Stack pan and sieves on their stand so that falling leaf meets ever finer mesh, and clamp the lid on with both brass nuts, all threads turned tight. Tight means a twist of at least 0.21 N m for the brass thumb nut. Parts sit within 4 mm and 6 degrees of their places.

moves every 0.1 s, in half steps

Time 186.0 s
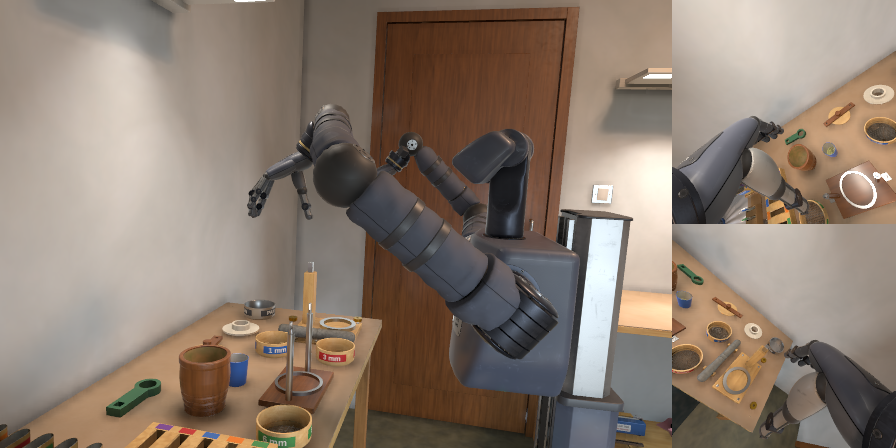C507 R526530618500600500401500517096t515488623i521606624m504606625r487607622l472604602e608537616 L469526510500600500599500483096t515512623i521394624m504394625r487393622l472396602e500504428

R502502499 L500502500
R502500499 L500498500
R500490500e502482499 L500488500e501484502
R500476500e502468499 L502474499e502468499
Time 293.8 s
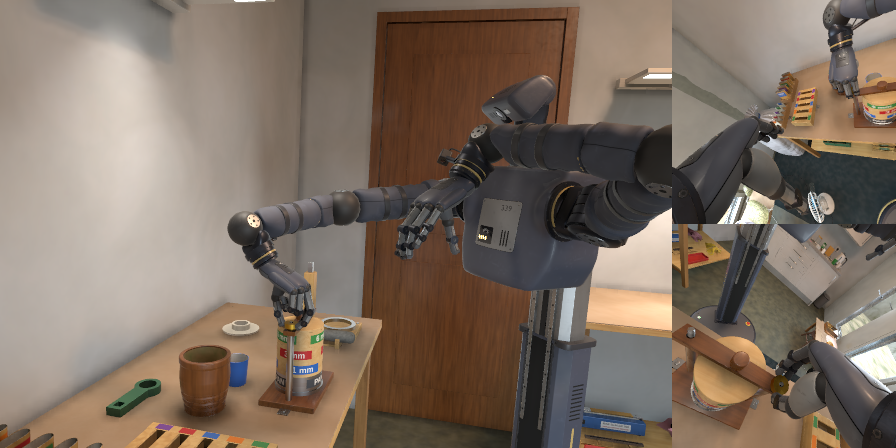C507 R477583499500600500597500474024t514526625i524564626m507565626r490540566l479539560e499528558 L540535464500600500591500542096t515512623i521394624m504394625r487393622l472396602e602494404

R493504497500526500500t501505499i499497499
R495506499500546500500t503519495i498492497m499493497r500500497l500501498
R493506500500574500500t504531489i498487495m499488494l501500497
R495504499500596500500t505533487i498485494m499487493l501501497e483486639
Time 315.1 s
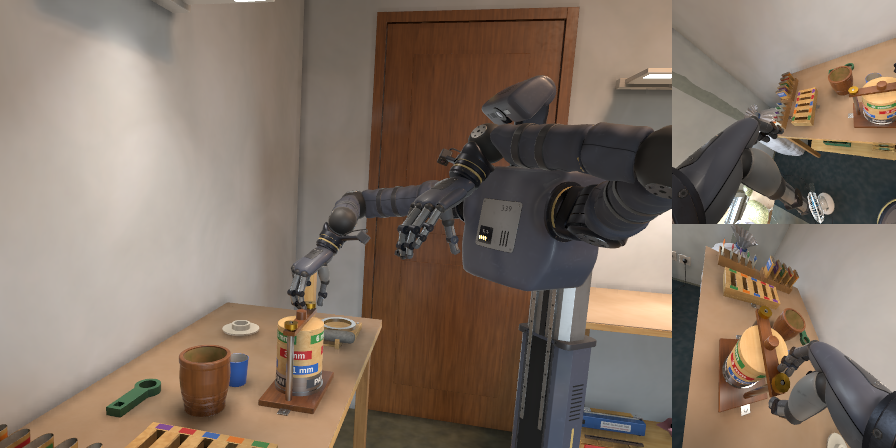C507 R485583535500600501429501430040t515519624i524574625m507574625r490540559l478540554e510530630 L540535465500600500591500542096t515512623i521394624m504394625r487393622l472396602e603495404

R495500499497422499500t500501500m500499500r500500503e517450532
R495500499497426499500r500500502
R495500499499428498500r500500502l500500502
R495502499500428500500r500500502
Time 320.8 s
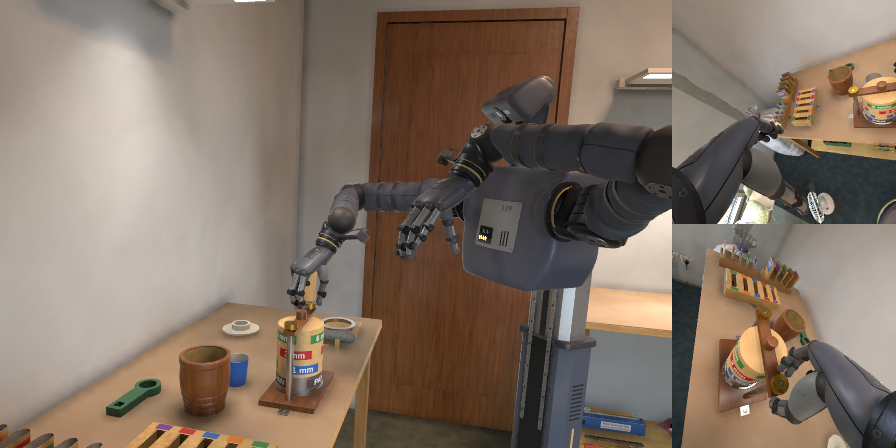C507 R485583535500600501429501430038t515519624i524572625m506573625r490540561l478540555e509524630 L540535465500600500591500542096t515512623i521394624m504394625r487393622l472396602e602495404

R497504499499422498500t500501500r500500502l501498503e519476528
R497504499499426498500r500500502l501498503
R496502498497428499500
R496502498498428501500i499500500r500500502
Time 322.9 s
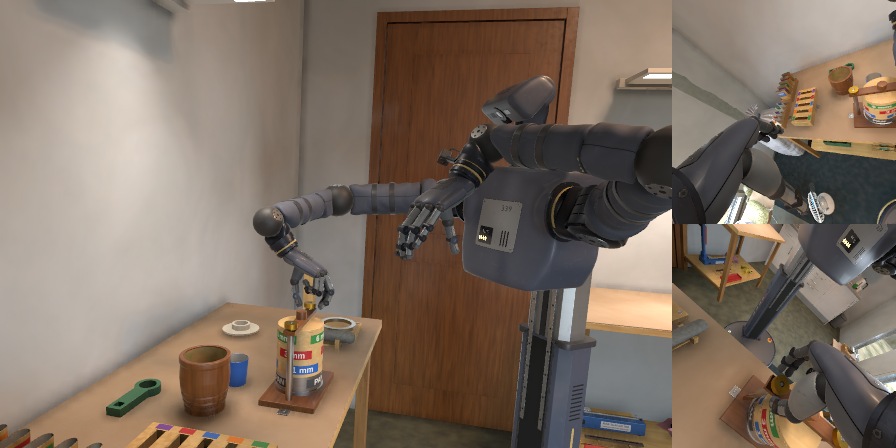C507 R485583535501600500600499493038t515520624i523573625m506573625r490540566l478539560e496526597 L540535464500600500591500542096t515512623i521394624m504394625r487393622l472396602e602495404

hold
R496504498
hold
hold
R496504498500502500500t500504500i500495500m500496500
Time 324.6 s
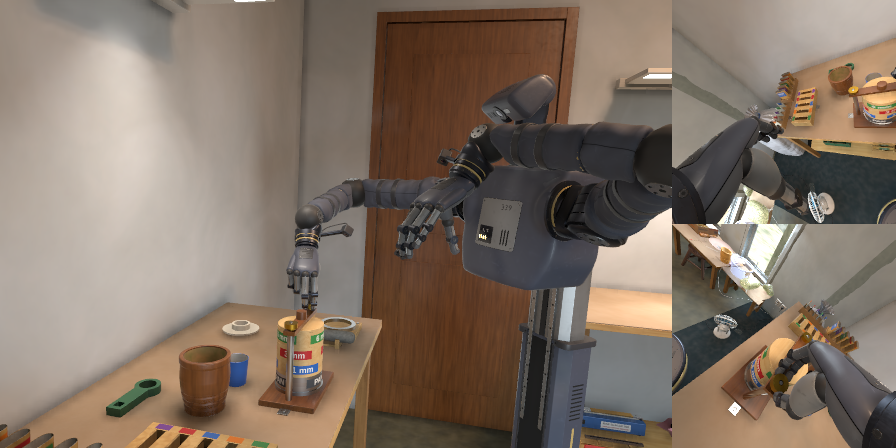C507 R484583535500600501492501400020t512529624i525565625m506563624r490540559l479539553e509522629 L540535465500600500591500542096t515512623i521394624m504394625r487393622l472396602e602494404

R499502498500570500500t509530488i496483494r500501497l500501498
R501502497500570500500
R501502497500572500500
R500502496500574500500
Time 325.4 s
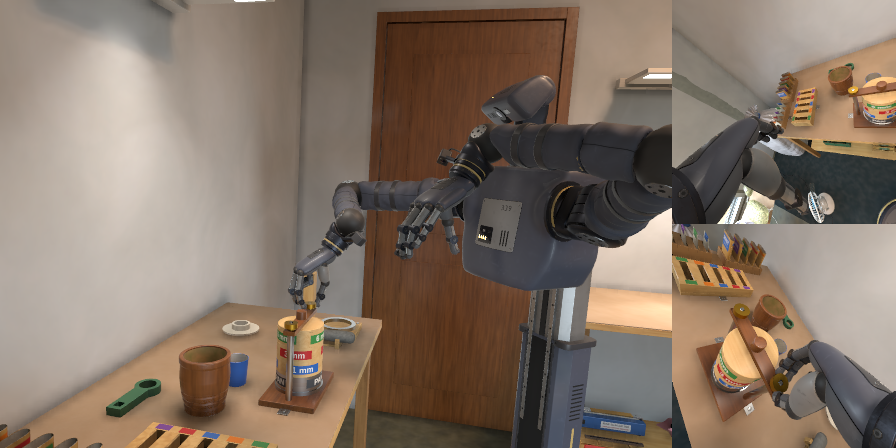C507 R485583535501600500403500475020t513529624i524565625m506563624r490542556l478541551e505524623 L540535465500600500591500542096t515512623i521394624m504394625r487393622l472396602e602494404

R496502493501598502500e462510418
R496502493503584501500e470508423
R496502493503566501500e479508442
R496502493503536501500
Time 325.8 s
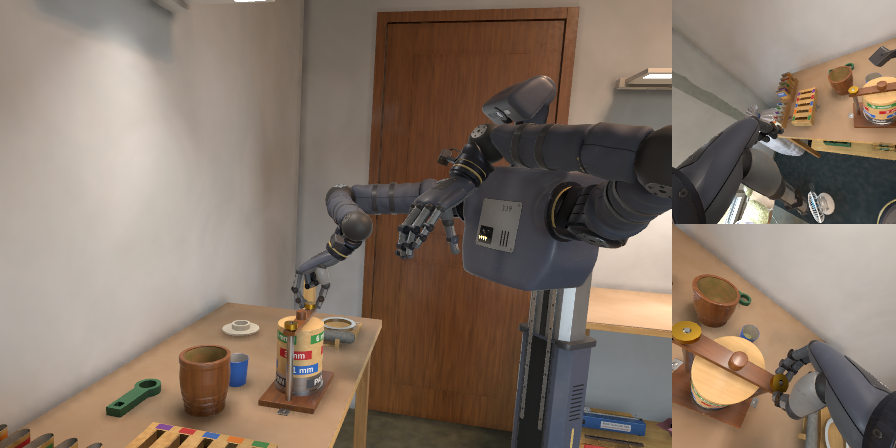C507 R485583535500600500405500531020t513529624i524565625m506563624r490542556l478541551e498527607 L540535465500600500591500542096t515512623i521394624m504394625r487393622l472396602e602495404

R494502494503512501500
R494502494500502500500t509530488i496482494m500489496r499501499l500501500
hold
hold
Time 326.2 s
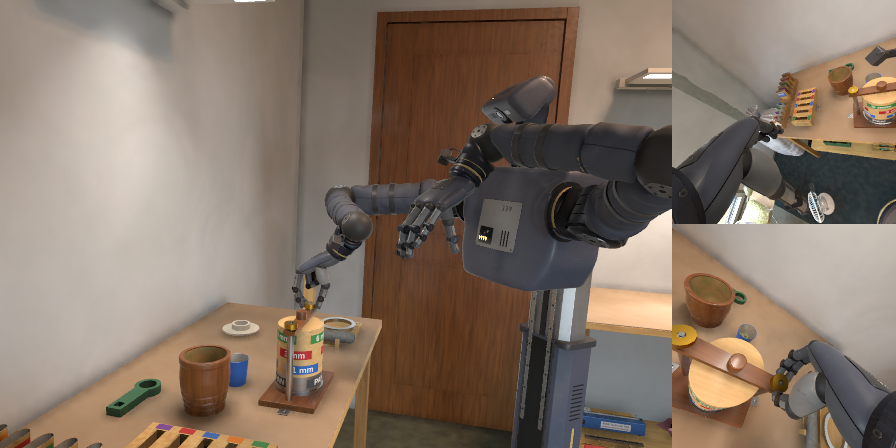C507 R485583535500600500406500533020t515529624i523566625m506563624r490543556l478542551e498527605 L540535465500600500591500542096t515512623i521394624m504394625r487393622l472396602e602495404

R494502494500498500500t506522493i499487496m500493497
R494502494500492500500t501507498i500496499m500498499
R493502492501474502500t499499500i501501500m500501500
R493504492501454502500t499498500i500502500m500503500
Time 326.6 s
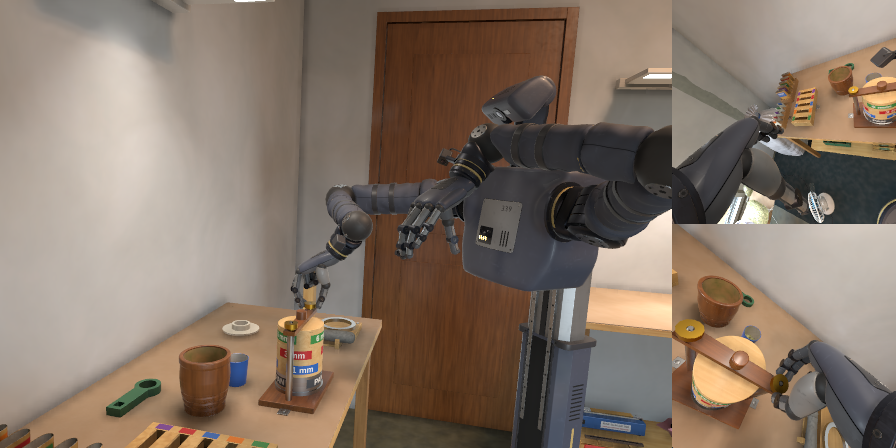C507 R485583535500600500402500520024t514526624i524566625m506564625r490543556l478542551e499527607 L540535464500600500591500542096t515512623i521394624m504394625r487393622l472396602e602495404

R496504493500430500500t500498500i500504500m500503500
R496504498502410499500t501497500i500505500m500504500r500499501l500499501e536478591
R498502501500402500500t501494500i500505500m500507500r501498503l501498503
R498502501500402500500t501494500r500498506l501498505
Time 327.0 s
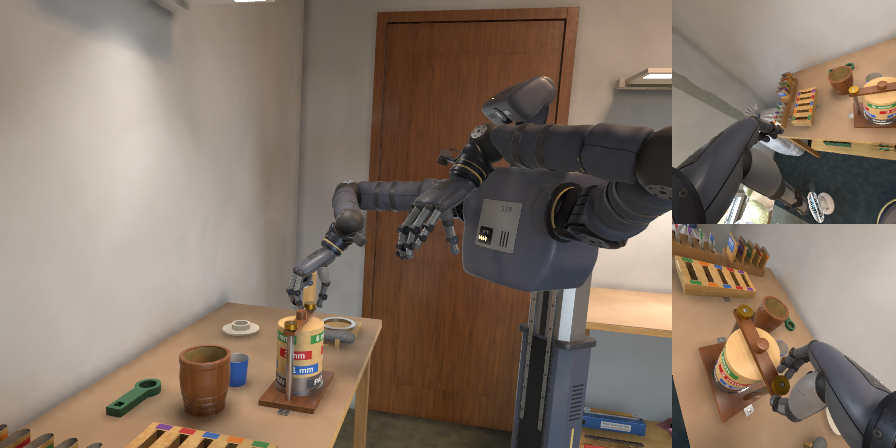C507 R485583534500600501411501454035t515521624i524572625m506571625r490541558l478541553e505524623 L540535464500600500591500542096t515512623i521394624m504394625r487393622l472396602e603495404

R497502499500410500500t501497500i500502500m501504501r500498506l501499503e539478565
R496504498499416498500r500499503
R496504498499420498500t500501500r500500502l501498503e523476535 Le505492501
R496504500499426498500r500500502
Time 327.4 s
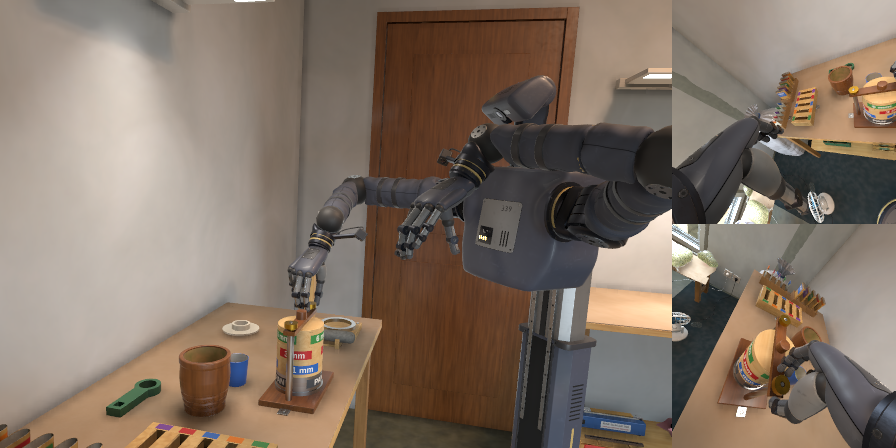C507 R485583534500600501456501410038t515520624i524573625m507573625r490540562l479539556e510520631 L540535464500600500591500542096t515512623i521394624m504394625r487393622l472396602e602495404

R496502500499430498500
R496504500498432501500r500500502l500500502
R495502499498432501500r500500502
R496502498500426500500r500500502
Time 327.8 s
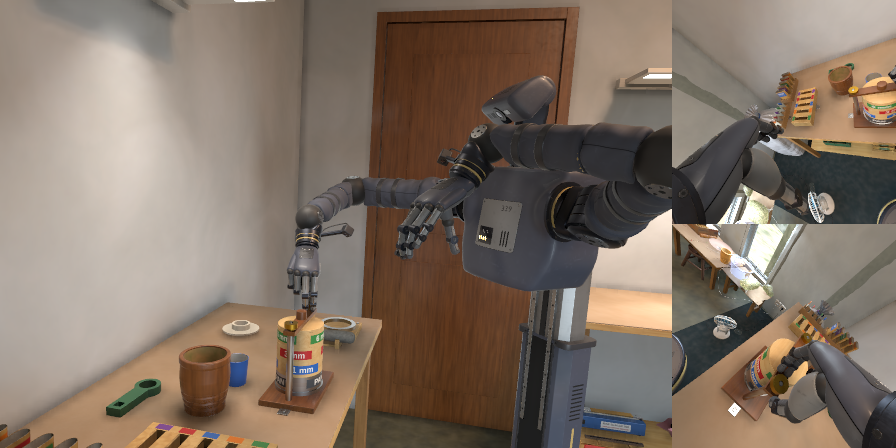C507 R485583535500600500499500400038t515520624i524573625m507573626r490540565l479538559e509520629 L540535465500600500591500542096t515512623i521394624m504394625r487393622l472396602e602495404

R497504499500416500500l500501501
R497504499500408500500
R496504498500404500500
R496504498500402500500
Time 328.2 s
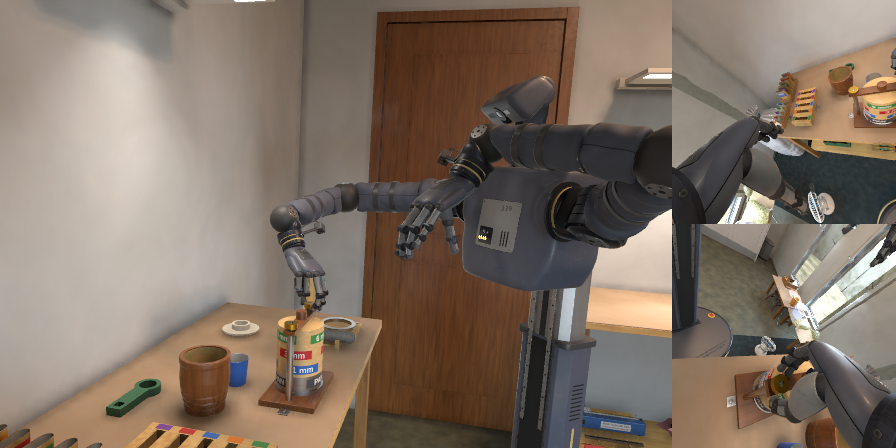C507 R485583535500600500569500428038t515520624i524573625m507573626r490540566l478539560e502525617 L540535464500600500591500542096t515512623i521394624m504394625r487393622l472396602e602495404

R496504498500402500500e473496432
R496502498500408500500
R496502498503420501500
R497504499503440501500
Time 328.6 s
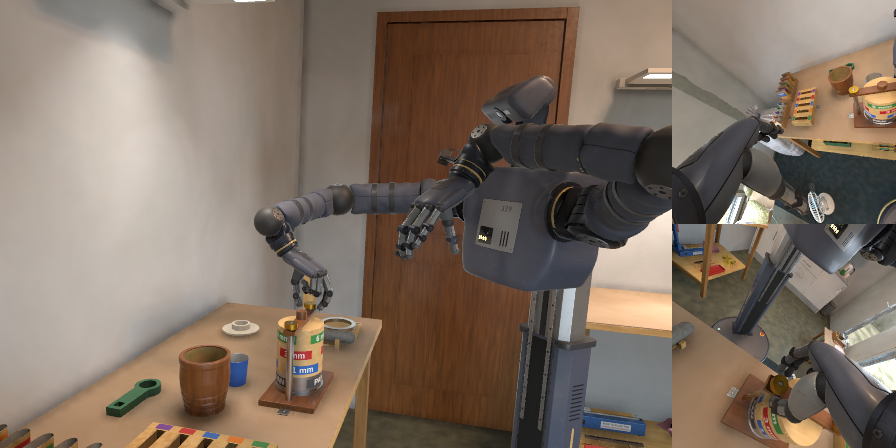C507 R485583534501600500598499479038t515520624i524573625m507573626r490540566l478539560e497526600 L540535464500600500591500542096t515512623i521394624m504394625r487393622l472396602e602495404

R496504500501470502500
hold
hold
R496504498
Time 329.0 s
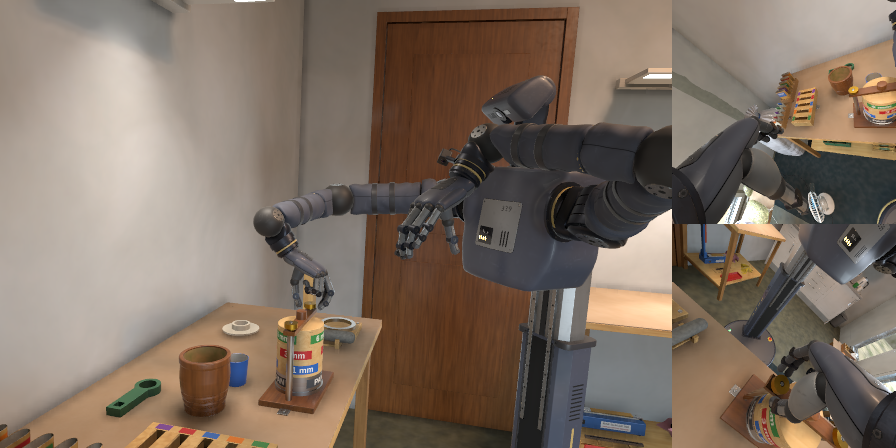C507 R485583535500600500600500492038t515520624i524573625m507573626r490540566l478539560e496526597 L540535465500600500591500542096t515512623i521394624m504394625r487393622l472396602e602495404

Rt500506500i500493500m500493500
Rt500512500i500488500m500488500
R496504498500506500500
R496502498500516500500t500504500i500494500
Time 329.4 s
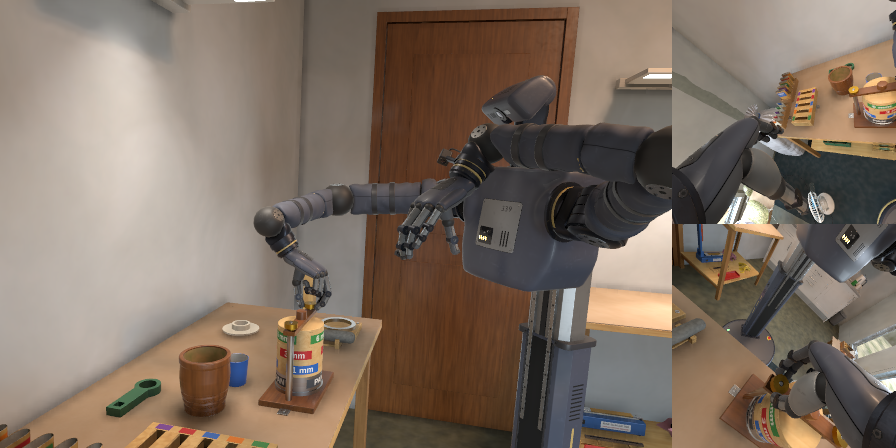C507 R485583534500600500599500489023t515526625i524565626m507565626r490540566l478539560e496526597 L540535464500600500591500542096t515512623i521394624m504394625r487393622l472396602e602495404

R495504499500536500500t501508497i499496498m499496497r500500499l500500499e509490546
R495504499500568500500t502521493i498490496m499490495r500500497l501500497
R495504499500592500500t504531488i497485494m499486493e529488602
R496502500499600498500r500500497
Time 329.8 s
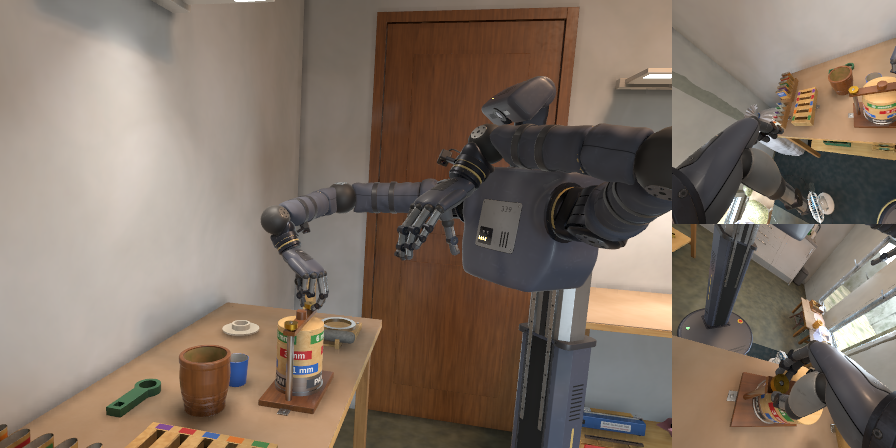C507 R485584535500600501579501438021t515528624i524565625m506564625r490540563l479539557e499525609 L540536464500600500591500542096t515512623i521394624m504394625r487393622l472396602e602495404

R497502499499602498500t504531488i497483494m499485493r500500497l501500497
R497502499500602500500e547476598
R497502499500596500500r500500497
R496502498498584501500t504530488r500500497l500500498
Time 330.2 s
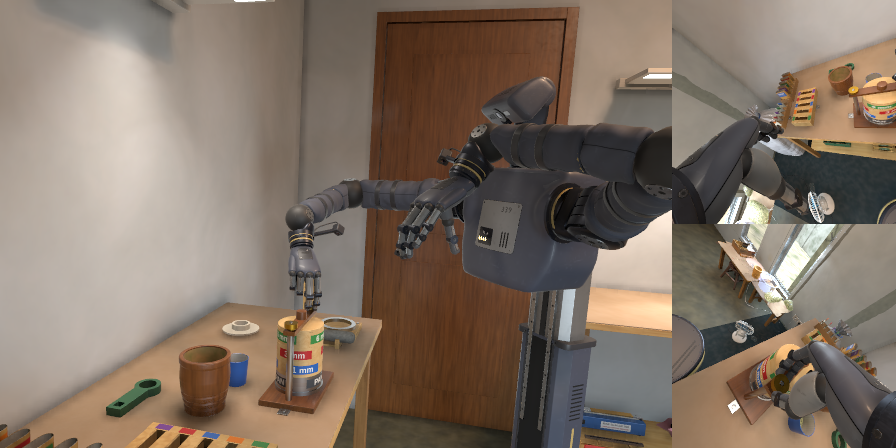C507 R485583535500600501516501401020t515528624i524565625m505563625r490540560l479539554e506522625 L540535464500600500591500542096t515512623i521394624m504394625r487393622l472396602e602495404

R496502498498574501500
R496502498500570500500
R496502498502570499500m501486494r500501498l500501498
R496502498500570500500
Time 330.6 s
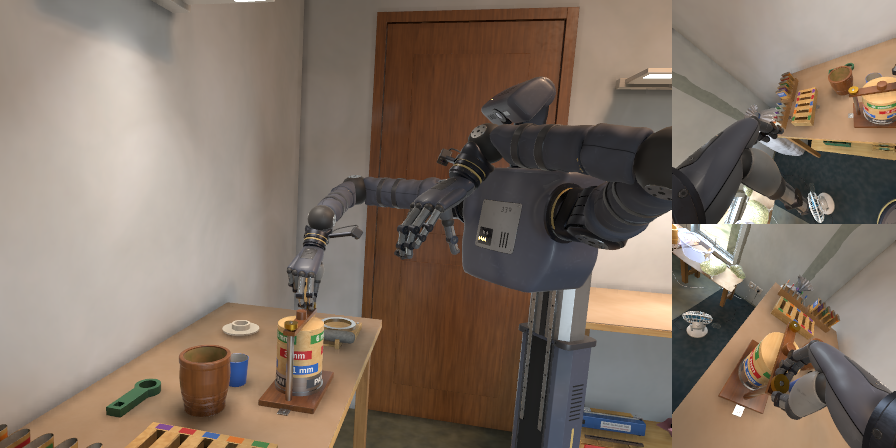C507 R485583535500600501463501407021t515528624i524564625m506564625r490540558l479540552e510520631 L540535464500600500591500542096t515512623i521394624m504394625r487393622l472396602e602495404

R497502499500574500500
R496502498500576500500r499501499l500501499
R496502498500582500500
R496502498500592500500
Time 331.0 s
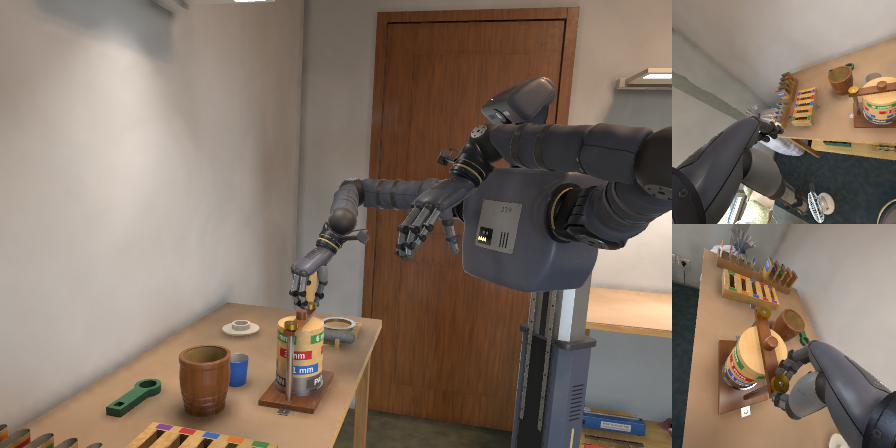C507 R485583535500600500417500444021t514528624i524564625m507564625r490541557l478541551e508522628 L540535465500600500591500542096t515512623i521394624m504394625r487393622l472396602e602495404

R496502498502600499500r500502499l500501500
R496502498502604499500
R496502498503598501500e464508417
R496502498503582501500
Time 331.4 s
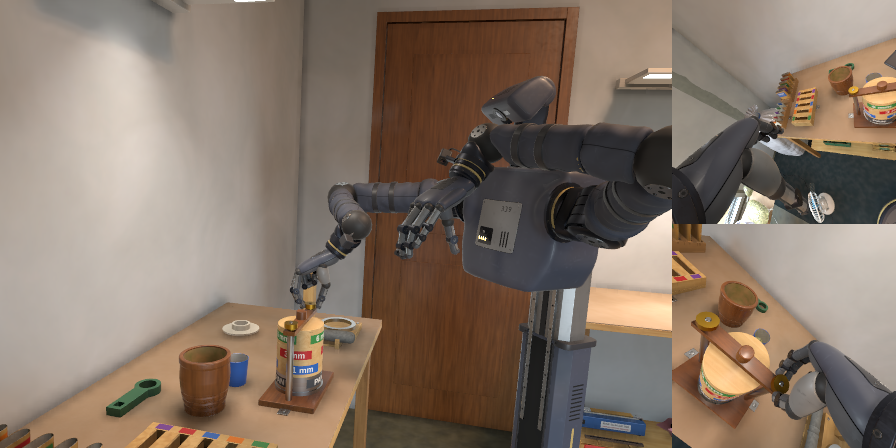C507 R485583535500600499400500507021t514528624i524564625m507564625r490543556l478542551e500525612 L540535464500600500591500542096t515512623i521394624m504394625r487393622l472396602e602495404

R496502498503560501500
R496502498502532499500t506529489i497485495
hold
hold
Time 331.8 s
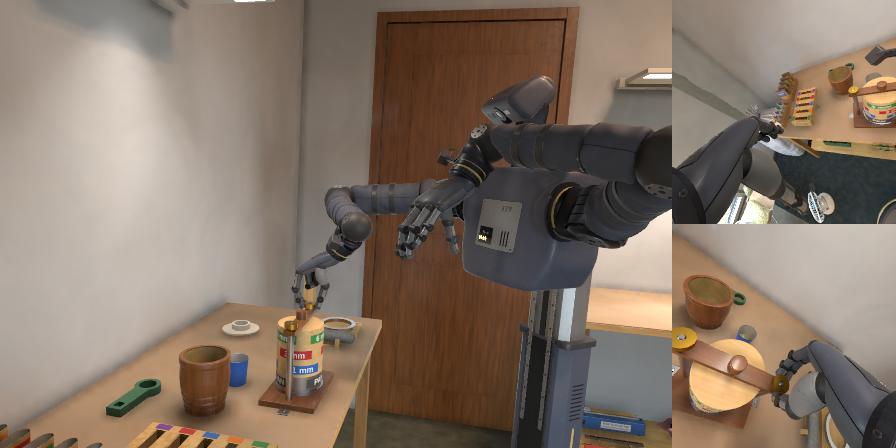C507 R485583535500600499406500534021t514528624i523564625m507564625r490543556l478542551e498527605 L540535465500600500591500542096t515512623i521394624m504394625r487393622l472396602e602495404

hold
R495502496503498498500t503518494i499490497m499491496
R495504496503494498500t500503500i500498500m500498500
R496504498502476499500t500499500i500501500m500501500
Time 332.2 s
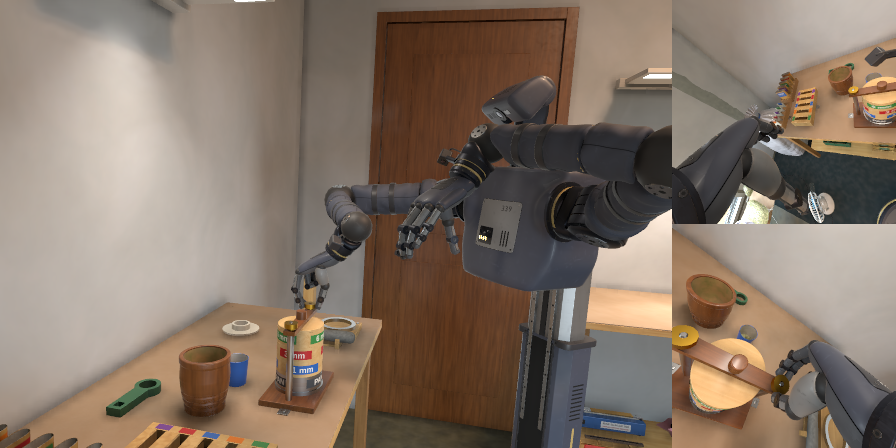C507 R485583535500600500405500530023t514526624i524565626m506564626r490543556l478542551e498527605 L540535464500600500591500542096t515512623i521394624m504394625r487393622l472396602e602495404

R496502498500454500500t500498500i500503500m501503500
R496504498502430499500t500498500i500504500m500504500e523478570
R497504499502412499500t500495500i500506500m500506500r500499501l500499501
R498504501500404500500t500494500i500506500m500507500r500499502l500500503
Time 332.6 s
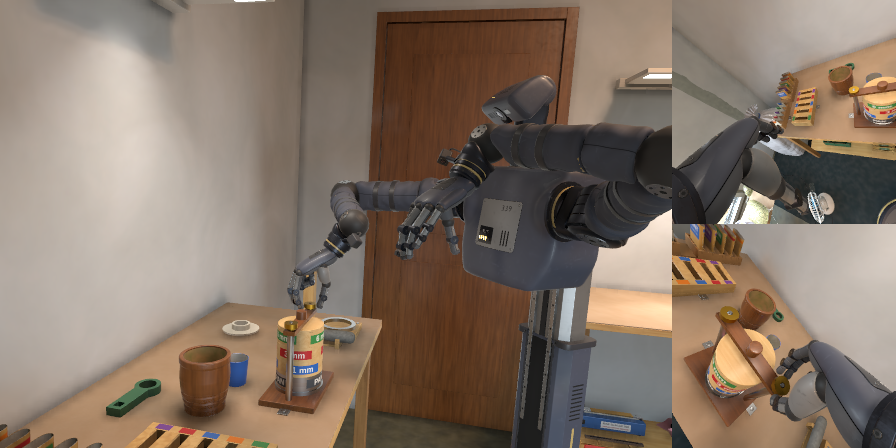C507 R485583534500600500404500474032t515522624i524570625m507570626r490542556l478541551e502524617 L540535464500600500591500542096t515512623i521394624m504394625r487393622l472396602e602495404

R498504501500404500500t500496500r500498506l500499504
R498504501499410498500t500499500r500499504l501497504e541480569
R496504500499416498500i500501500r500497504l501498505
R495504499499422498500r500498503e523476535 Le505492501
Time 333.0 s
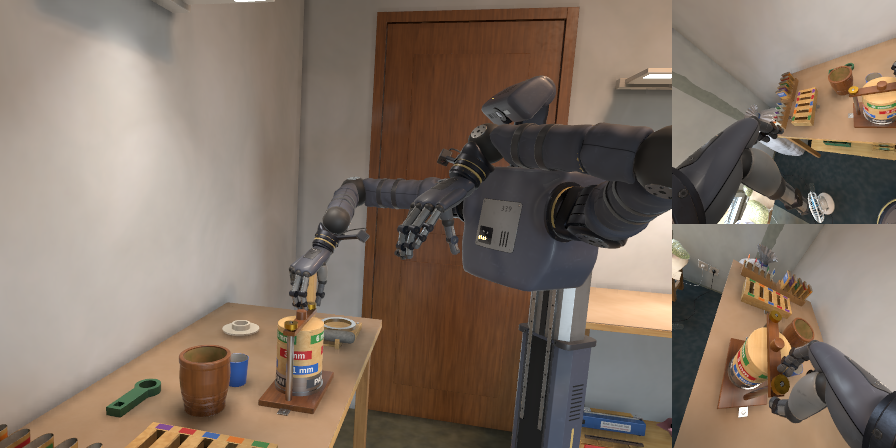C507 R485584535500600500441500419038t515520624i524573625m507574625r490540562l478539557e509521630 L540535464500600500591500542096t515512623i521394624m504394625r487393622l472396602e602495404

R495504499500430500500r500499503
R496502500500434500500l500500502
R496504500501432497500
R495504499500430500500r500501501
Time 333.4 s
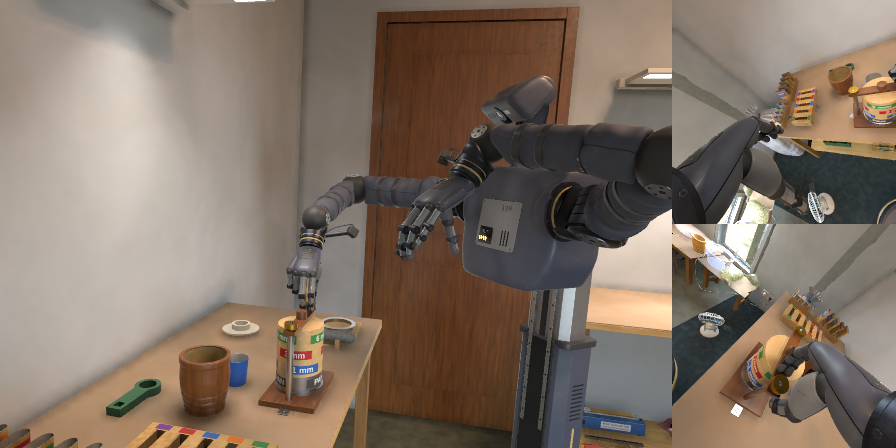C507 R485583535500600501489501401038t515520624i524573625m507574625r490539564l478539559e509519630 L540535465500600500591500542096t515512623i521394624m504394625r487393622l472396602e602495404

R496504498500426500500r500501501e496528493 Le507492500
R497502499500418500500r500501501
R497504499499408498500r500500501
R496502498499404498500r500500501
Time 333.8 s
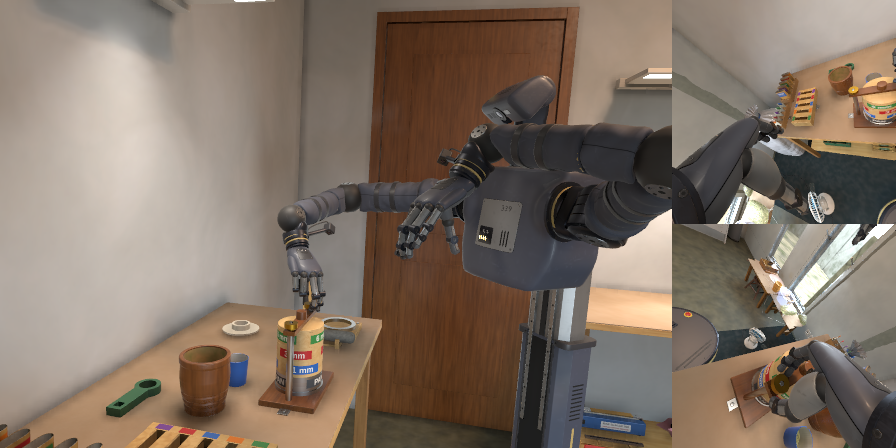C507 R485583535500600500552500414038t515520624i524573625m507574625r490540566l478539560e505525622 L540535465500600500591500542096t515512623i521394624m504394625r487393622l472396602e602495404

R496504498500404500500
R496504498501404502500e475494438
R496504498501408502500
R496502498500420500500e483488445
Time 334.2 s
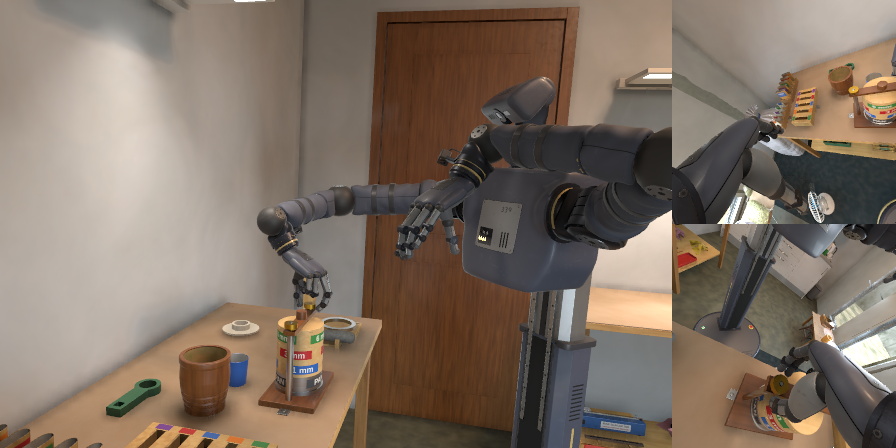C507 R485583534500600499595499468038t515520624i524573625m507574625r490540566l478539560e498527605 L540535464500600500591500542096t515512623i521394624m504394625r487393622l472396602e602495404

R497504499500440500500
R496504500501470502500
hold
hold
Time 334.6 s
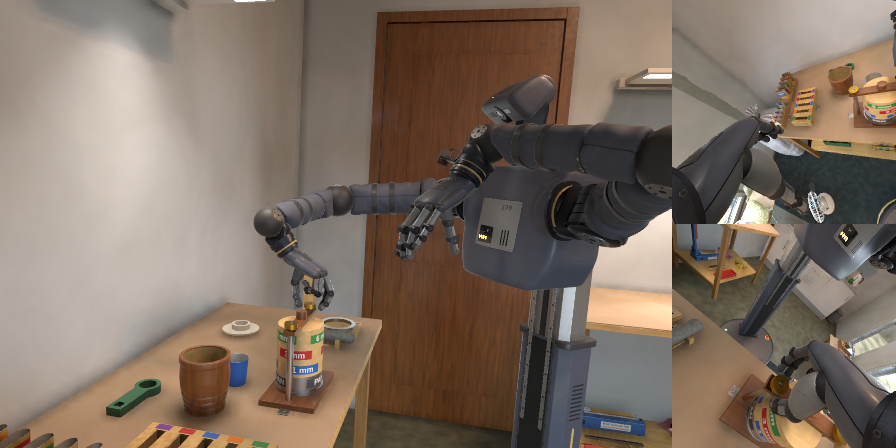C507 R485583535500600499599500488038t515520624i524573625m507574625r490540566l478539560e496526598 L540535464500600500591500542096t515512623i521394624m504394625r487393622l472396602e602495404

hold
Rt500507500i500493500m499493500
R496504498500504500500t500512500i500488500m499488500
R495504499500514500500t500509500i500491500m500491500e504488530
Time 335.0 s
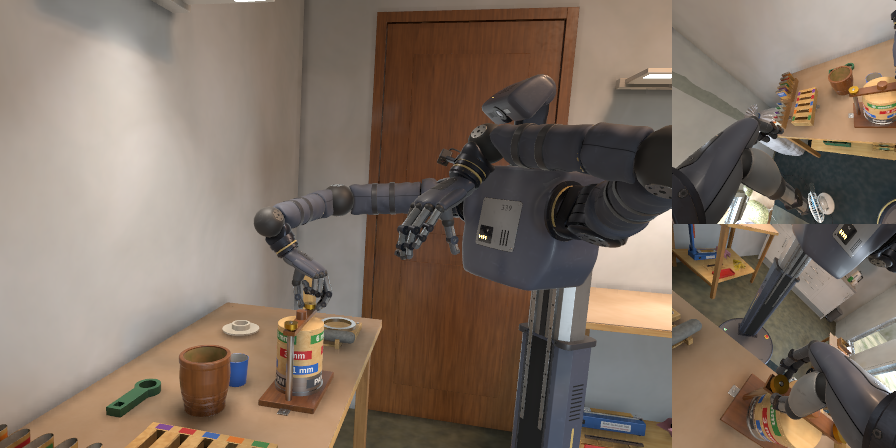C507 R485583534500600500599500485025t514526625i524566626m506566626r490540566l478539560e496526598 L540535464500600500591500542096t515512623i521394624m504394625r487393622l472396602e602494404

R495504499502528499500t501508498i500497499m500497498r500500499l501500499
R497504499502556499500t502519494i498493497m500494496r500500497l501500497
R496504498500584500500t504527490i498489496m499490495e527492591
R497502499500596500500t504527490i498487496m499489496r500500497
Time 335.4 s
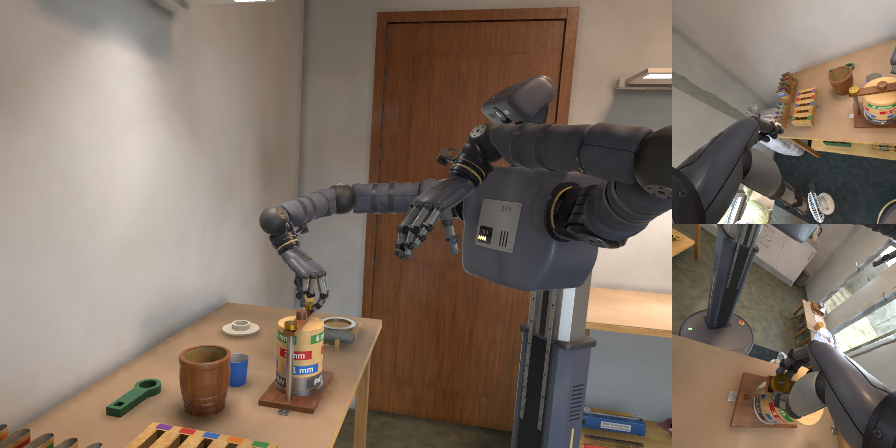C507 R484584535500600501580501440021t514529624i524566625m506565624r490540563l479539557e499526608 L540535464500600500591500542096t515512623i521394624m504394625r487393622l472396602e602495404

R499502498498600501500t504524491i498488496m500491496r500500497l501500497
R498502497498600501500t504520493i498489496m500492497e544478597
R498502497500598500500t504523491i498488496m500490496r500500497
R498500497500588500500t504522493m500492497r500500497l500500498
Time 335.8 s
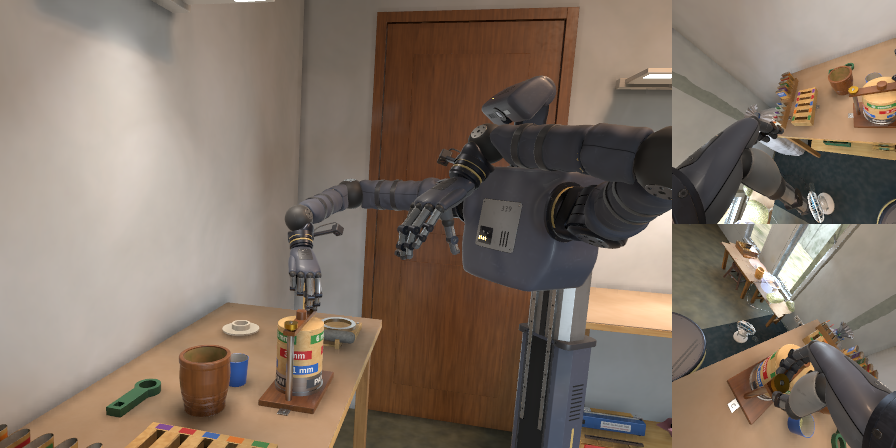C507 R485584535500600501518501402021t514529624i524565625m506565624r490540560l479539554e506523625 L540535464500600500591500542096t515512623i521394624m504394625r487393622l472396602e602495404

R496502498497576499500t504521493i498490497l500500498
R496502498500572500500t505526490i498487496m500490496r500501498l500501498
R498502497500570500500t505529489i498486496m500489496
R498502497500568500500r499501499l500501499
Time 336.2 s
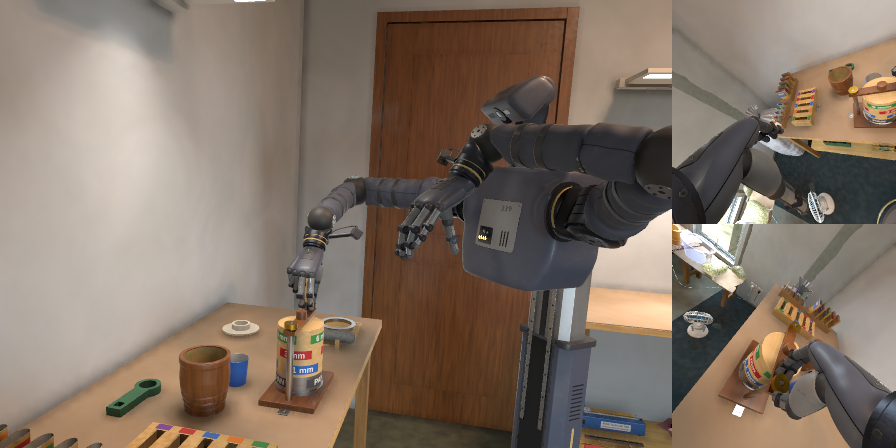C507 R485584535500600500464500407021t513529624i524565625m506565624r491540558l479540552e510520631 L540535465500600500591500542096t515512623i521394624m504394625r487393622l472396602e602495404

R498502497500572500500r499501499l500501499
R496502498500576500500i497486495
R495502496500578500500
R495502496502588499500t507528489m499488495r500501499l500501499
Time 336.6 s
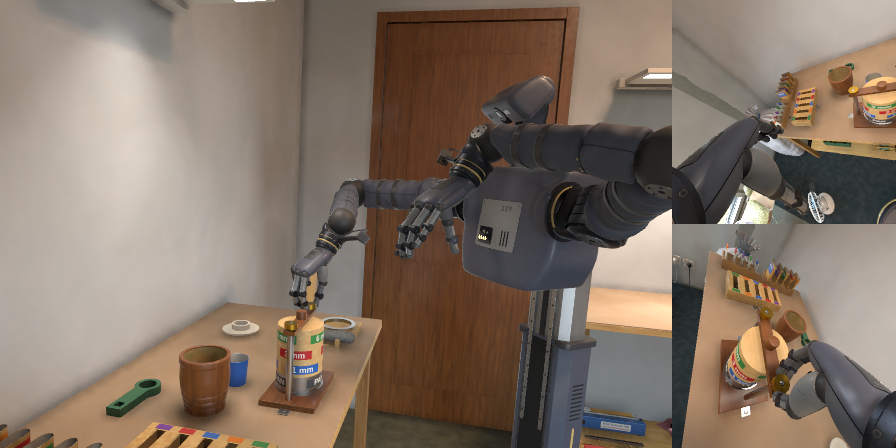C507 R485584535500600500419500441021t513529624i523565625m506565624r490541557l479541552e509522629 L540535465500600500591500542096t515512623i521394624m504394625r487393622l472396602e602495404

R495502496502598499500
R495502496503602501500e460510426
R495502496503598501500r500502499
R495502496503584501500
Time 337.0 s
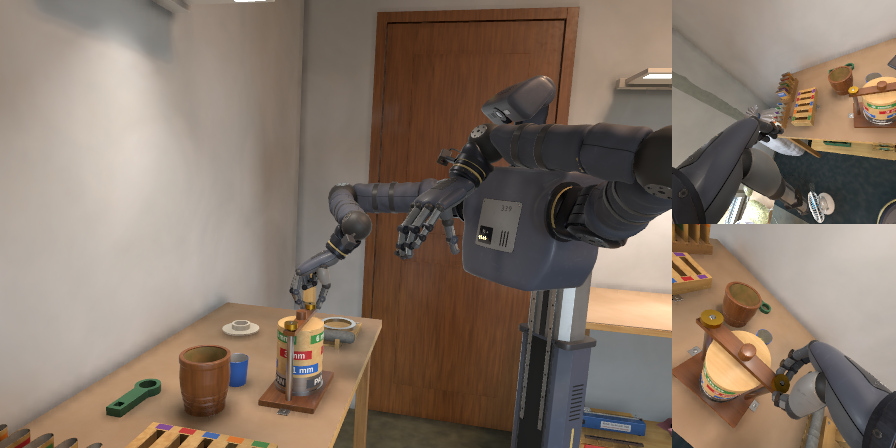C507 R485584535500600499401500511021t514529624i523565625m506564624r490543556l478542551e501526613 L540535464500600500591500542096t515512623i521394624m504394625r487393622l472396602e602495404

R493500497503566501500e481506441
R495500499503538501500
hold
hold
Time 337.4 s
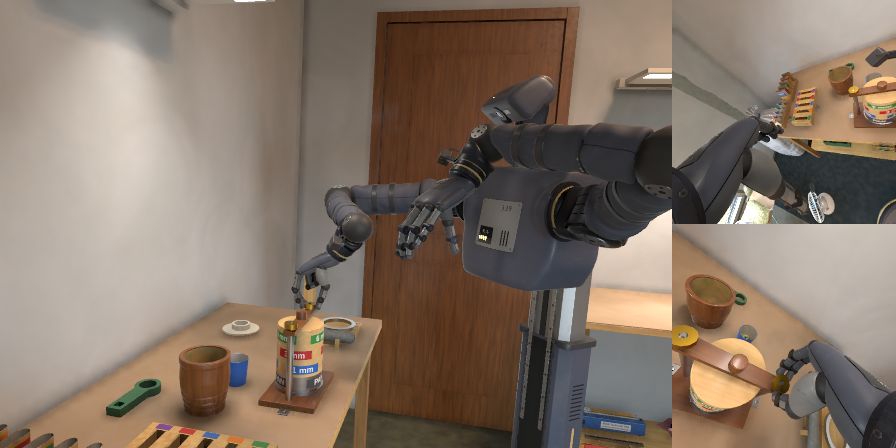C507 R485584535499600499406500533021t514529624i523565625m506564624r490543556l478542551e498527605 L540535464500600500591500542096t515512623i521394624m504394625r487393622l472396602e602495404

Rt505527490m500490496
R493502497502498499500t502514496i499493498m500495498
R493502497502494499500t499500500i500501500m500501500
R495500499502476499500t500499500i500502500m500502500
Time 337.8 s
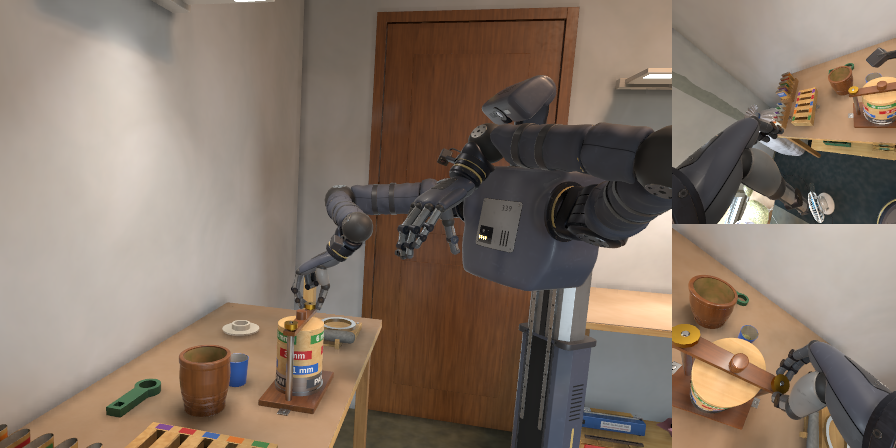C507 R485584534499600499404500528024t514527624i523566625m505565624r490543556l478542551e498527605 L540535464500600500591500542096t515512623i521394624m504394625r487393622l472396602e602495404

R495502499502454499500t500498500i500503500m500503500
R496504498502426499500t500497500i500504500m500503500e525480573
R497504499502404499500t500494499i500506500m500506500r500498502l500499502
R498504504502396499500t500494500r500499504l500499503
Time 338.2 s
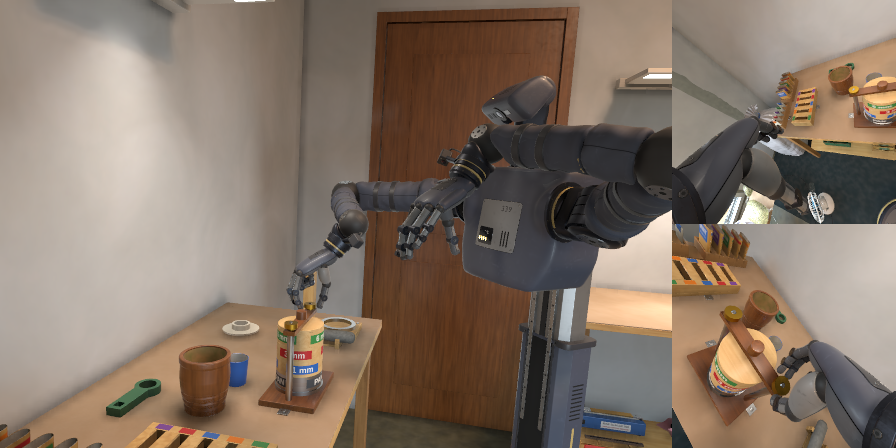C507 R485583534500600501405500469034t514522624i523571625m505570624r490542557l478541552e503524619 L540535464500600500591500542096t515512623i521394624m504394625r487393622l472396602e602495404

R497504502499396498500t501496500m501504501r500498507l501498506e549478589
R497504499499408498500t501499501l500499504e538470563
R496502498500420500500r500499503
R496504498499426498500t500501500r500500502l500500502
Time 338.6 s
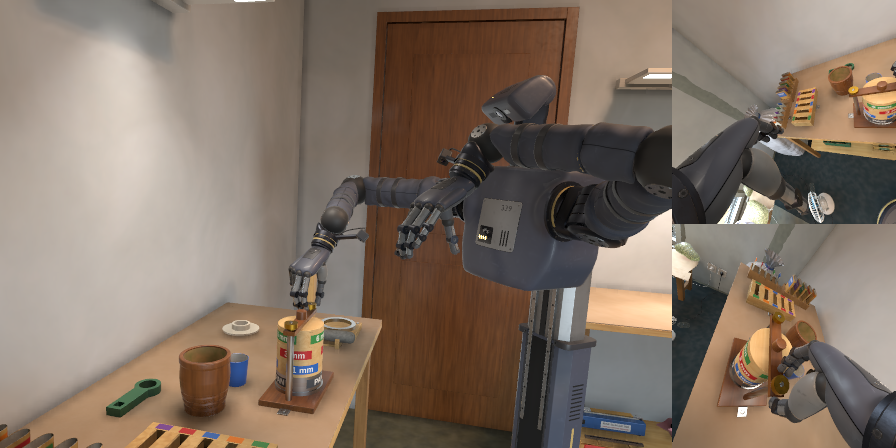C507 R485583534500600501446501416038t515519625i523573625m506573625r490541563l478540556e509520630 L540535464500600500591500542096t515512623i521394624m504394625r487393622l472396602e602495404

R496504500499430498500r500500502
R494502501498432501500
R494502501500432500500r500500502l501500501
R497504499502428499500
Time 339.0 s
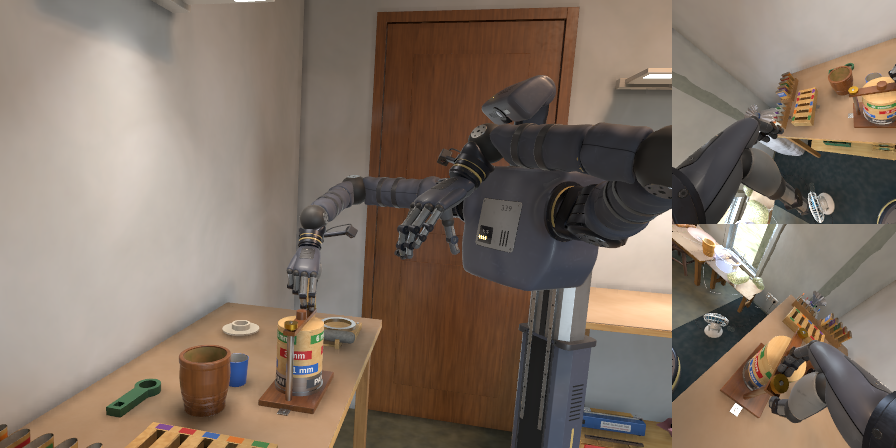C507 R485583535500600501495501400038t515520624i523573625m506573625r490541565l479540558e509520630 L540535465500600500591500542096t515512623i521394624m504394625r487393622l472396602e602495404

R498502497500424500500l500500501e493536488 Le509492499
R496504498499418498500r500499501l500499501
R496506500499404498500
R496502498500394500500
